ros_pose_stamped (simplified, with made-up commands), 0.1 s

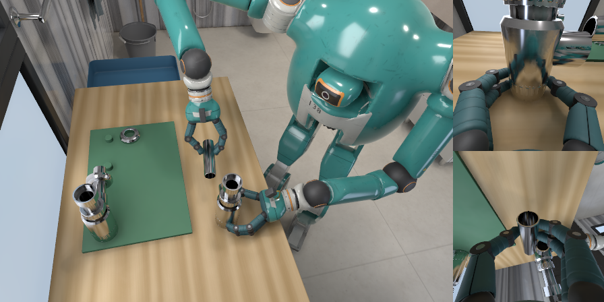R 410 -236 866, 20 33 -92, -62 77 14, 25, tips 0 -21 145, 12 21 146, -12 21 146. L 505 -94 785, 65 -71 -26, -74 -68 0, 54, tips 0 36 145, 12 -35 146, -12 -35 146. Base. Camera 853 57 1508, -56 -30 -77, -55 83 7
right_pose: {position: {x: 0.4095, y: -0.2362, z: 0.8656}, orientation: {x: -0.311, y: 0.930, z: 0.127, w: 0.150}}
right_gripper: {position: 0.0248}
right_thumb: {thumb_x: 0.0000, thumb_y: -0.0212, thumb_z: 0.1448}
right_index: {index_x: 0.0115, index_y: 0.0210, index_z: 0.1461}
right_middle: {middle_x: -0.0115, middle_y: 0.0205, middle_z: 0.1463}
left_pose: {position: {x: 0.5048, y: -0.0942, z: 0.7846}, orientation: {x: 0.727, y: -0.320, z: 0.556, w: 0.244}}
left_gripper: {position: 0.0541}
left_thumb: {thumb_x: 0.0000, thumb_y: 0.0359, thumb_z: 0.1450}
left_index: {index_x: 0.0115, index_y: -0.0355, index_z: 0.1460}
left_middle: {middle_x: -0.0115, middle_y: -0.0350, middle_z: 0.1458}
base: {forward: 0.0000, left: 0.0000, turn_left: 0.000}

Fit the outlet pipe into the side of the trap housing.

right_pose: {position: {x: 0.4085, y: -0.2302, z: 0.8476}, orientation: {x: -0.304, y: 0.930, z: 0.139, w: 0.153}}
right_gripper: {position: 0.0099}
right_thumb: {thumb_x: 0.0000, thumb_y: 0.0010, thumb_z: 0.1350}
right_index: {index_x: 0.0115, index_y: 0.0039, index_z: 0.1399}
right_middle: {middle_x: -0.0115, middle_y: 0.0036, middle_z: 0.1400}
left_pose: {position: {x: 0.5050, y: -0.0939, z: 0.7845}, orientation: {x: 0.727, y: -0.319, z: 0.556, w: 0.245}}
left_gripper: {position: 0.0393}
left_thumb: {thumb_x: 0.0000, thumb_y: -0.0021, thumb_z: 0.1310}
left_index: {index_x: 0.0115, index_y: -0.0047, index_z: 0.1369}
left_middle: {middle_x: -0.0115, middle_y: -0.0044, middle_z: 0.1369}
base: {forward: 0.0000, left: 0.0002, turn_left: 0.000}
